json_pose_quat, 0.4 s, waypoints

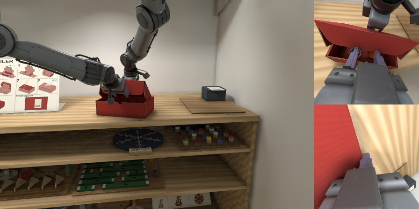R 630 -74 78, 37 0 -93, 92 -11 37, 0. L 478 -50 113, 84 -6 -54, -7 -100 0, 48. Base. Camera -542 -363 324, 96 13 -24, 14 -99 0
{"right": {"position": [0.630, -0.074, 0.078], "rotation": [0.126, 0.731, 0.655, 0.144], "gripper": 0.000}, "left": {"position": [0.478, -0.050, 0.113], "rotation": [0.017, 0.878, -0.031, 0.478], "gripper": 0.048}, "base": [0.000, 0.000, 0.000]}

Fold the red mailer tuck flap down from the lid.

{"right": {"position": [0.627, -0.075, 0.074], "rotation": [0.125, 0.732, 0.654, 0.146]}, "left": {"position": [0.421, -0.046, 0.138], "rotation": [0.016, 0.878, -0.030, 0.478]}}
